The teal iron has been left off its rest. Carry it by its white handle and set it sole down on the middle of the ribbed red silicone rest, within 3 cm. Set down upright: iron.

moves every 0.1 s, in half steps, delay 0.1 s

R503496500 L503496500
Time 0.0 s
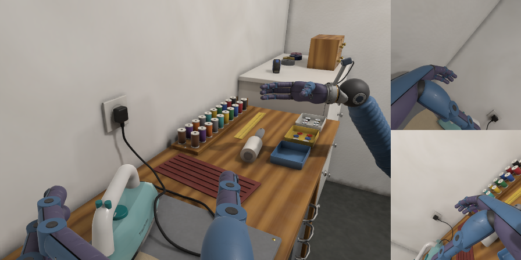C523 R561558457419493441441512580116t515473639i523611642m506611642r489611637e700650478 L489533299470507595596503530116t515527639i523389642m506389642r489389637e567647268

R506490503506498500500t500503501i500496500m500496500r500496500
R509478505513496498500t500506502i500493500m500493500r500493500
R514454511525490496500t500509502i500490500m500490500r500490500
R520426514542484493500t500510501i500490500m500490500r500490500
R519408509554482493500t500509503i500490500m500489500r500490500
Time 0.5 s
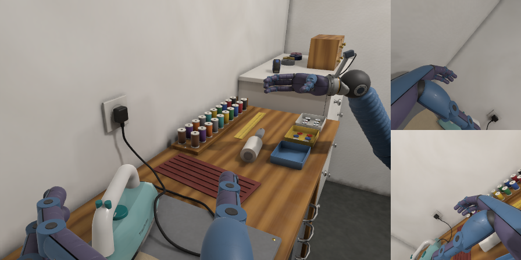C523 R563552458422503437437503578106t515481641i523601642m506602642r489602637e700644488 L489533299470507595596502530116t515527639i523389642m506389642r489389637e567647268

R511404500555482494500t500509501i500490500m500489500r500490500e462370624
R498410479555482494500t500511500i500489500m500489500r500489500e407414572
R482418458555482494500t500509502i500499500m500499500r500494500e352450528
R467430439558482494500t500511504i500496500m500499500e335446514
R456448425559484496500t500493501m500497500r500499500e355422522
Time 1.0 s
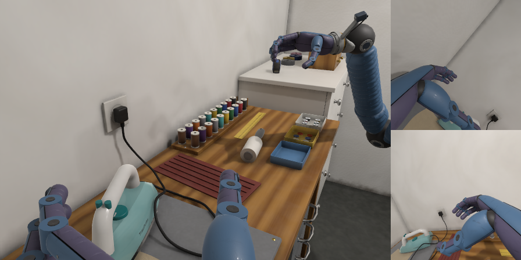C523 R561531451436545438424469557078t515497645i523589642m506590642r490588637e674613515 L489533300470507595596502530116t515527639i523389642m506389642r489389637e567647268

R448464418558486497500t500496496i500495500m500495500r500497500 L504496498
R444478414558486497500t500497496m500496500
R441488411558486497500
R435498408557488498500
R429508403558490500500t500503500
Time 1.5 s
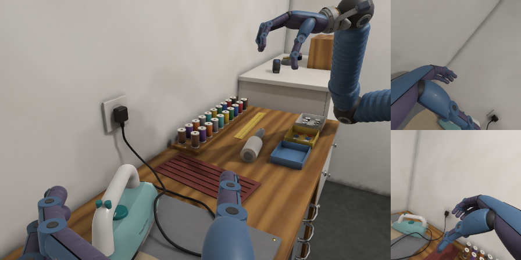C523 R548527432444572460417451527076t515494642i523585642m506585642r490585637e647593518 L490533299470507595595502530116t515527639i523389642m506389642r489389637e567647268

R425514399558490500500t500503500
R424520397558492500500t500503500
R422528396555496500500t500507502i500495500m500497500
R419532396552498500500t500501500i500499500m501500500
R415536398548500499500i500501500m500501500e396438421
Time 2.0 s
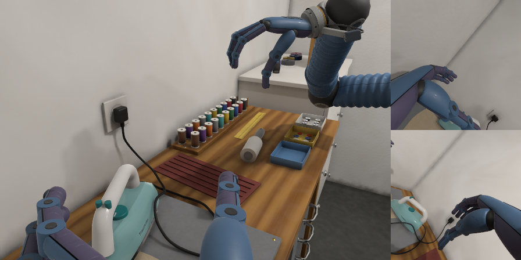C523 R527534408447585499416447494068t515500643i523582642m506583642r490585637e616572507 L489533299470507595596502530116t515527639i523389642m506389642r489389637e567647268

R417540402542504499500e407434423
R420542407537506499500e416432420
R421544412532508498500e420446410
R416548412528510496500e421462395
R411552410527512495500e423474383
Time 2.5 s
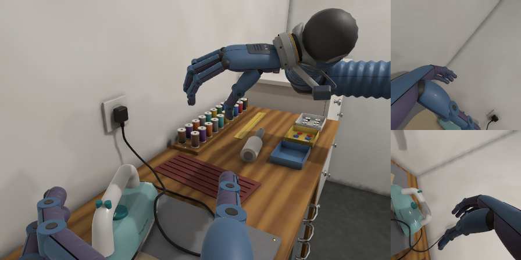C523 R505545385450581532413455480071t515499643i523584642m506585642r490585637e591554486 L489533299470507595595502530116t515527639i523389642m506389642r489389637e567647268

R409556413524514492500e429470377
R407560418521516490500e439424384
R405560423518516490500e446394377
R406558433515516490500e456430375
R414558449511514488500e463490379
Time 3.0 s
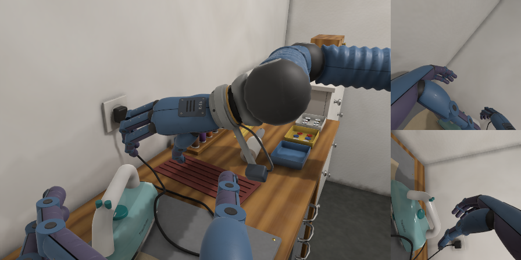C523 R480560365464575556407467483071t515499643i523584642m506585642r490585637e574536456 L489533299470507595595502530116t515527639i523389642m506389642r489389637e567646268

R427550464507510490500e473518400
R448536479504506493500
R473522488501504496500
hold
R500500500
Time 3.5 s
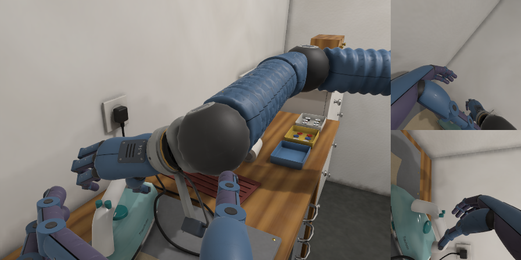C523 R466571358475573563404476489071t515499643i523584642m506585642r490585637e568535434 L489533299470507595596502530116t515527639i523389642m506389642r489389637e566646268

hold
hold
hold
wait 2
R504494501
R506492503
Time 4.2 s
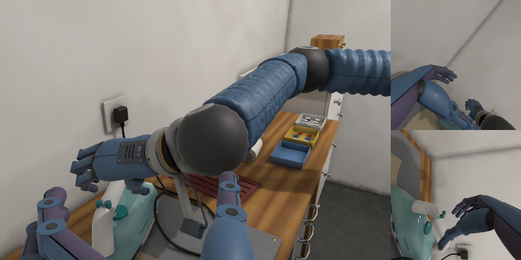C523 R466571358474574563404475489071t515499643i523584642m506585642r490585637e568536434 L489533299470507595596502530116t515527639i523389642m506389642r489389637e567646268

R504494501
hold
hold
R500506511t500501500i500499500m500499500r500499500
R496520524t500504501i500496500m500496500r500496500
R491536538t500505501i500495500m500495500r500495500
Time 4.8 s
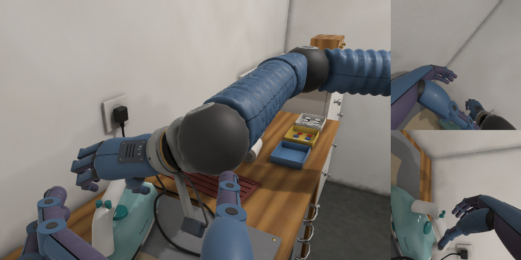C523 R466571359474574563404475489070t515499643i523584642m506585642r490585637e568536435 L489533299470507595596502530116t515527639i523389642m506389642r489389637e567646268

R487546546t499505501i500495500m500495500r500495500
R486546544t499504500i500495500m500495500r500495500e505526518
R488536536t500504500i500495500m500495500r500495500
R492522526t500504500i500495500m500495500r500495500
R498514514t500505501i500495500m500495500r500495500
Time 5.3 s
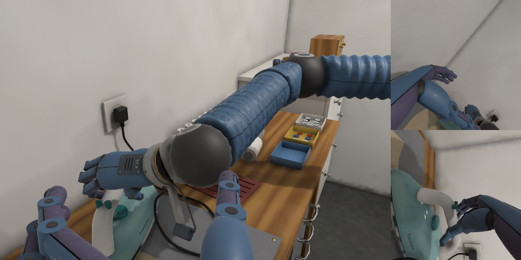C523 R462582369474574563404475489055t515506644i523576642m506576642r490577637e569542441 L489533299470507595596502530116t515527639i523389642m506389642r489389637e567646268

R500506506t500505501i500495500m500495500r500495500
Rt500505500i500495500m500495500r500495500
Ri500495500m500495500r500495500
Rt500504500i500495500m500495500r500495500
Rt500505500i500495500m500495500r500499500
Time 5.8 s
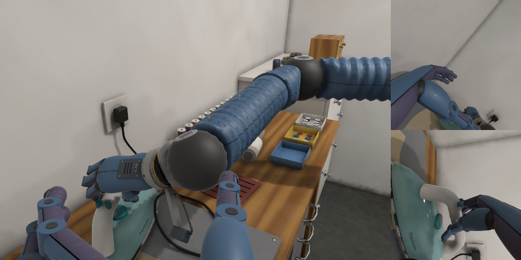C523 R461585371474574562404475489039t515514644i523568642m506568642r490569638e570543442 L489533299470507595596502530116t515527639i523389642m506389642r489389637e567646268

Rt500505500i500495500m500500499
Rt500505500i500495500m500501500
R504494501t500499500i500495500
Ri500495500
Ri500498500
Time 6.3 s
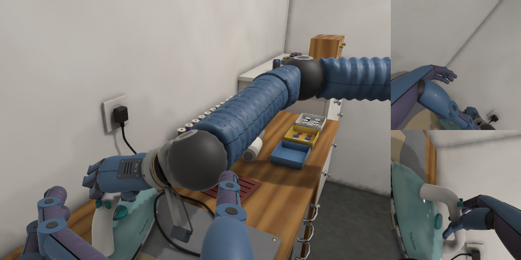C523 R461585371474574562404475489030t515519644i523560642m506568643r490569638e570543442 L489533299470507595596502530116t515527639i523389642m506389642r489389637e567646268

Rt500515500i499493497m500495498r500498499
Rt501530499i498487494m500492497r500496499
Rt502540496i497481491m500489495r500494498
Ri497482492m500488495
Ri497480492m500487495r500493498
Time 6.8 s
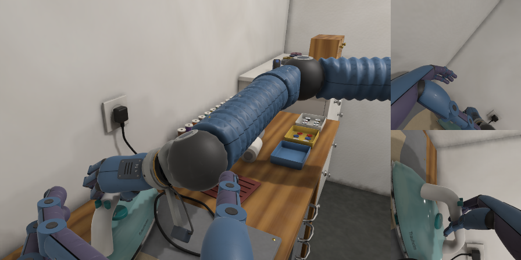C523 R461585371474574563404475489021t515526646i523557641m506567642r489569637e570543442 L489533299470507595596502530116t515527639i523389642m506389642r489389637e567646268

hold
hold
R501490501
hold
hold
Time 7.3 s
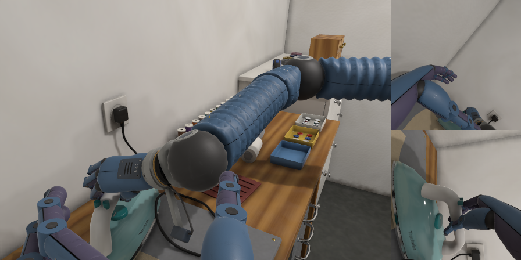C523 R461585371474573563404475489020t516527646i523557641m507566642r489568637e570543442 L489533299470507595596502530116t515527639i523389642m506389642r489389637e567646268

hold
R506482500
R506472503t500531495i497481493m499488496
R507452510
R513438518499498501500t500529496i497482493e503472514
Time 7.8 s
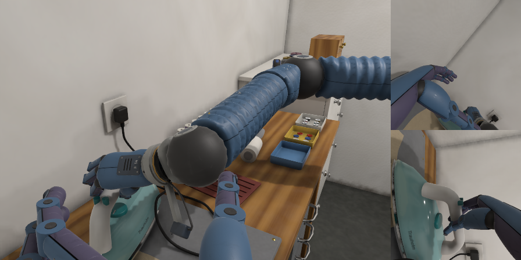C523 R461581372474573563404476489020t516527646i523558642m506566643r489568637e570542443 L489533299470507595596502530116t515527639i523389642m506389642r489389637e567646268

R522428532499486501500e514468549
R530434547499474501500e529474586
R534450563499466499500e538486602
R536462570499464499500t499528495m499489495e547492608
R537472571499464501500e552500608
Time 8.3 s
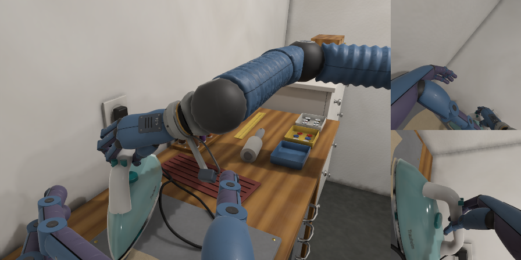C523 R467569384461574555409476468019t516527646i523558642m506566643r489567637e579535467 L490533300470507595596502530116t515527639i523389642m506389642r489389637e567646268

R537480571499464501500t499528496i497482493e558504605
R539488573499464499500r501495499e564506602
R540488574499464499500e569506599
R540492574499464501500e573506594
R540496574499464501500e577504590
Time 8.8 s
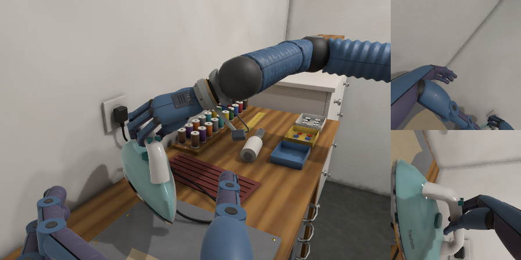C523 R475568401447574542422476443019t516528646i523558642m506566643r490567637e593536490 L489533299470507595596502529116t515527639i523389642m506389642r489389637e567646268

R540498574499464499500e579498583
R539500573499462499500t498527495i497483493r500494499e580492576
R539504573499462499500e581480569
R542504572497464500500e577470559
R544508572497470500500e578462554
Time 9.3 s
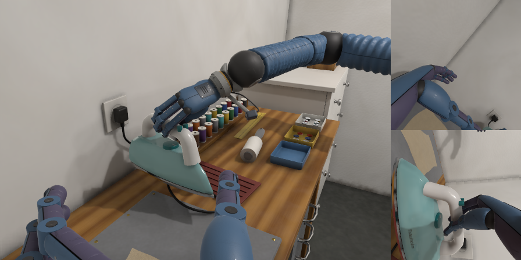C523 R484570419436574522445476420021t515526646i522558642m506566643r489567638e614534511 L489533300470507595596502530116t515527639i523389642m506389642r489389637e567646268

R546514577497476500500e571464545
R550512578497486500500e573472542 Le500500503
R556522578e570494539
R554520562e559504531
R549524544e544510523
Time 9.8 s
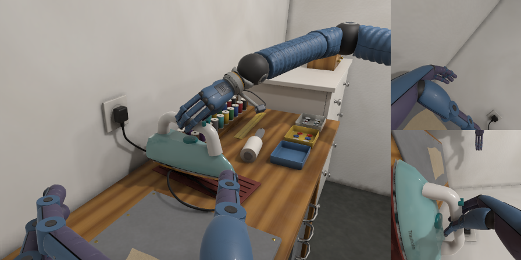C523 R496576438433573512457475413021t515526645i522558642m506566643r489567638e635528525 L489533300470507595596503529116t515527639i523389642m506389642r489389637e567646268

R536516520e524510512
R524506506t499529496i498484494r501493498e510508504
R514496500e504500501
hold
R506494500500500497500
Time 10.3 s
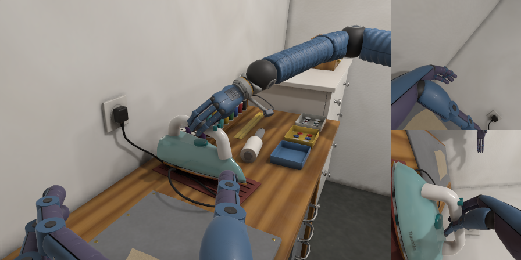C523 R502581442433573512457475413021t514526645i523558642m506566643r489568638e643531529 L489533299470507595596502529116t515527639i523389642m506389642r489389637e567647268

R506492500
hold
hold
hold
R506492500
R506494500
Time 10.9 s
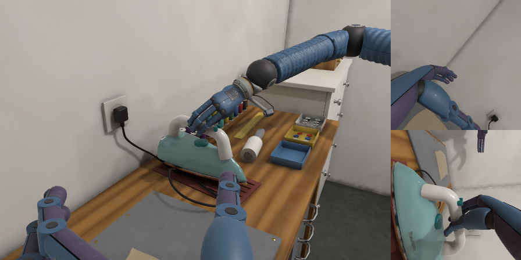C523 R502581442434574512457476413021t514526645i523558642m506566643r489568638e643530529 L489533299470507595596502530116t515527639i523389642m506389642r489389637e567647268

R506494497
hold
hold
hold
R518492498
R534492496498498496500
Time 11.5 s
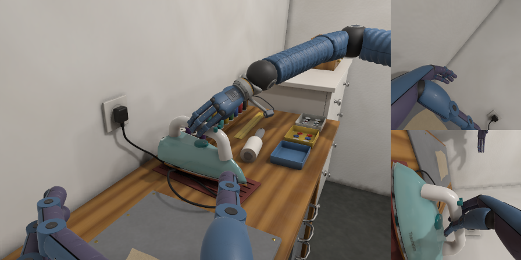C523 R502582442434574512457476413021t514526645i523558642m506566643r489568638e643531529 L489533299470507595596502530116t515527639i523389642m506389642r489389637e567647268

R552494494500496494500
R561496491501496493500
R552500492
R534496493500498494500
R517494497t500529496i498485495m500490496
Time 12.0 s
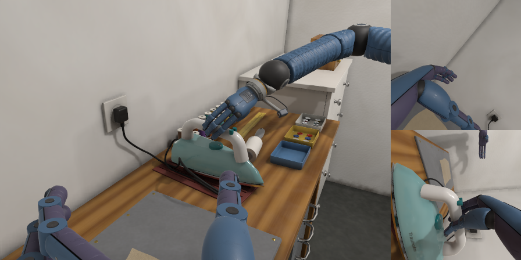C523 R513583440436576511459478412021t514526645i523558642m506566642r490568638e650530531 L490533299470507595596502530116t515527639i523389642m506389642r489389637e567647268

hold
hold
hold
R504494498
R503498500
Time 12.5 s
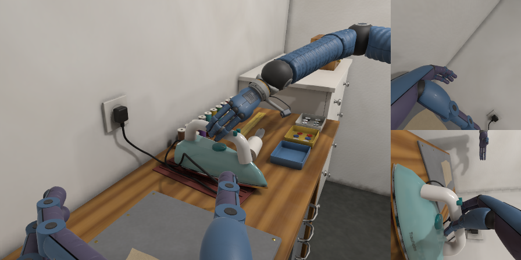C523 R515583440437576511459479411021t515526645i523558642m506566642r490568638e650529532 L489533299470507595596502530116t515527639i523389642m506389642r489389637e567647268

R500502500500500497500
R497500500
R493496499
R486494500
R477494503e477486489
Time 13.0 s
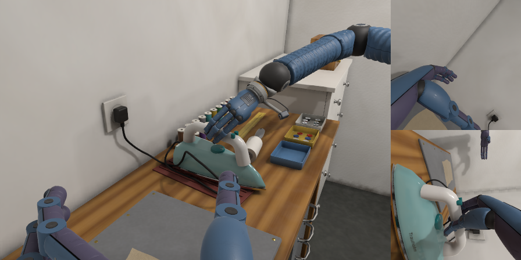C523 R513585440437577511459479411021t515526645i523558642m506566642r490568638e649530531 L489533299470507595596502530116t515527639i523389642m506389642r489389637e567647268

R472494504e470486485
R469494504e471486487
R470496505e470492485
R476494505e476494488
R483500506e481496491
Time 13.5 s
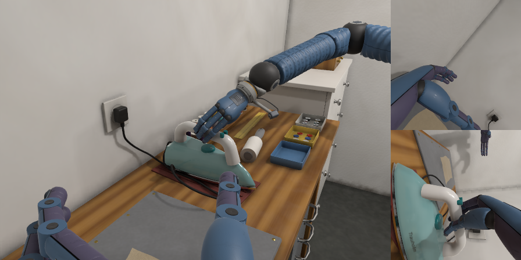C523 R506585440437577511459479411020t515527645i523558642m506566642r490568638e643528528 L490533299470507595596502530116t515527639i523389642m506389642r489389637e567647268

R490504505497500500500e489504495
R500498503e494506497
Re496506499
R503500503e496500499 Le503502503
Re493500496
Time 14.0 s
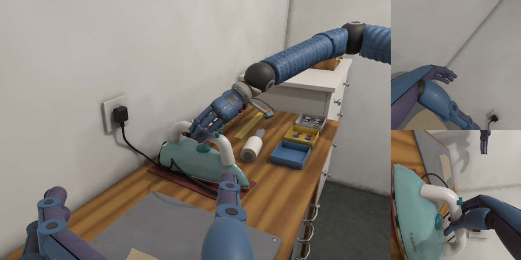C523 R503586441437577511459478411021t515526645i523558642m506566642r490568638e642528528 L490533299470507595596502530116t515527639i523389642m506389642r489389637e566647268

R500498500500500500500e491496495
Re494500497
hold
hold
R504492501499500499500
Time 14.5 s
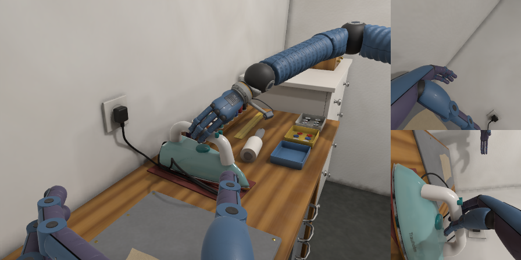C523 R503586441436576511459478411020t514527645i523558642m506565642r490568638e642528528 L489533299470507595596502530116t515527639i523389642m506389642r489389637e567647268

R503488503497500500500
R502484504
R500484506497502500500
R494484506
R490488507499504501500
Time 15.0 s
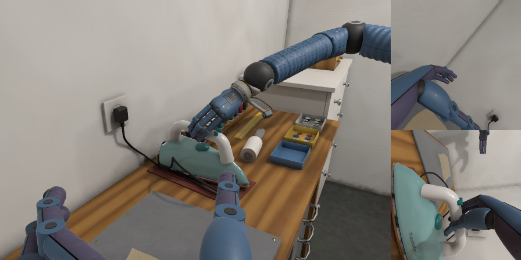C523 R502585442436577510458477412021t514526645i523558642m506566643r490568638e642528528 L489533299470507595596502530116t515527639i523389642m506389642r489389637e567647268

R489490509499504501500
R492496509
R496496504499502501500
R500500500
R503500500
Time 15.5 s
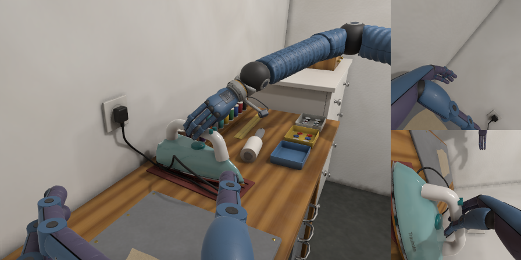C523 R499585444436576511456476413020t514527645i523558642m506566643r490568638e641529528 L489533299470507595596502530116t515527639i523389642m506389642r489389637e567647268

R503500500
R503500500t501528496i498486495r500492497
hold
hold
hold
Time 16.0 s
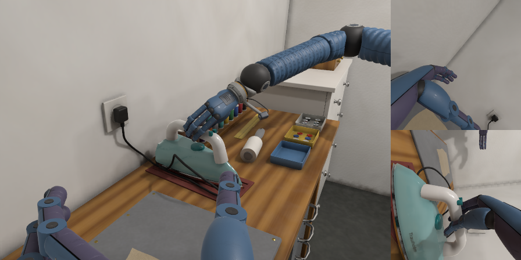C523 R499586444436576511456476413021t515526645i523558642m506565643r489568638e641530528 L489533299470507595596502530116t515527639i523389642m506389642r489389637e567647268

R503500500500500500500t500514499i499492498m500495498r500496499
Rt499500500i500499500m500499500r500500501
Rt500499500i500501500m500501500r500501500
hold
Rt499502500i500501500m500502500r500502499
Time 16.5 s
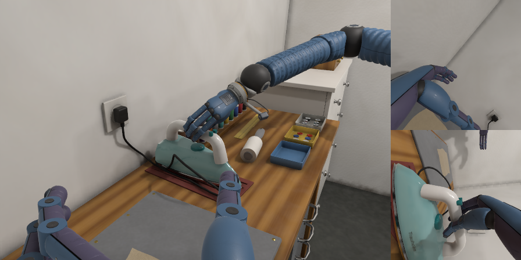C523 R499586444436576512456476413026t515522645i523560643m506566643r489568638e641531528 L490533299470507595596502530116t515527639i523389642m506389642r489389637e567647268

Rt499502500i500501500r500502500
R504498498t499498500i500505500m500505500r500505500
R507496498t498492499i500511499m500507499r500507500
R513490498t498486499i500513499m500509499r500509500
R518482498t499484498i500512500m500510500r500510500e509484503
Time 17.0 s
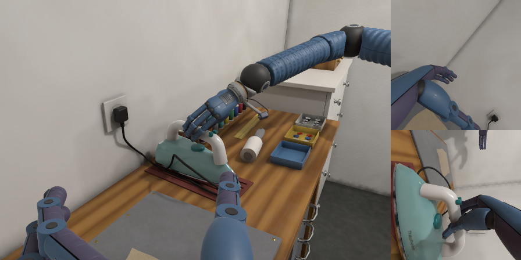C523 R499585444436576511456476413036t515518645i523566643m506572643r489574638e641530528 L489533299470507595596502530116t515527639i523389642m506389642r489389637e567647268

R530466498t501488498i500510500m500510500r500511500
R541448495t501491498i500509500m500511500r500511500
R551434490t501491499i500510500m500511500r500511500
R553422490t500489498i500510500m500511500r500510500
R552416492t500489501i500511500m500510500r500510500
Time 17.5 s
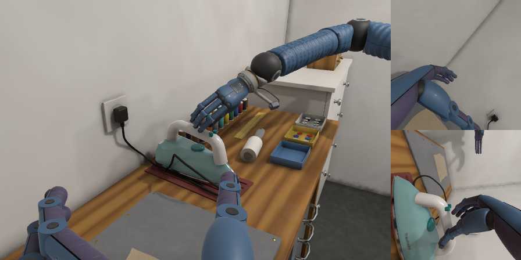C523 R507575442436576511456476413072t515499643i523584642m506588642r489591638e647525530 L490533299470507595596502530116t515527639i523389642m506389642r489389637e568646268

R549420492t500489499i500511500m500510500r500510500e534454505
R538436495t501495500i500508500m500507500e524462501
R524460495t500494498m500503500e516476501
R511478500m500499500r500500499e506488500
Rr500498500e500498500
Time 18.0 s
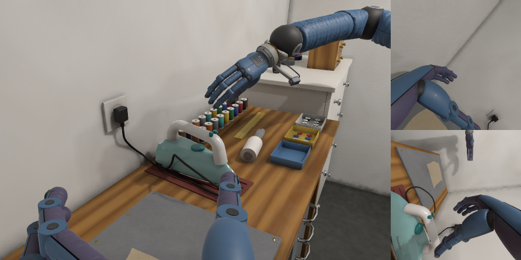C523 R518558440436576511456476413099t515486643i523599642m506602642r489604638e656515531 L490533299470507595596502530116t515527639i523389642m506389642r489389637e567647268

Rt500499499m500498500r500497500
hold
Rr500497500
hold
hold
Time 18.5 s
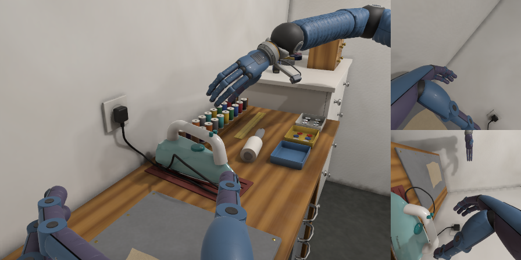C523 R518558441436576511456476413100t515484642i523599642m506600642r489601638e656514531 L489533300470507595596502529116t515527639i523389642m506389642r489389637e567647268

R503496500
hold
hold
hold
hold
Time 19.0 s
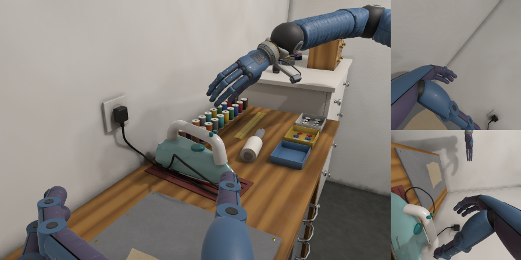C523 R518558440436576511456476413100t515484642i523599642m506600642r489600638e656514531 L489533299470507595596502530116t515527639i523389642m506389642r489389637e567647268

done
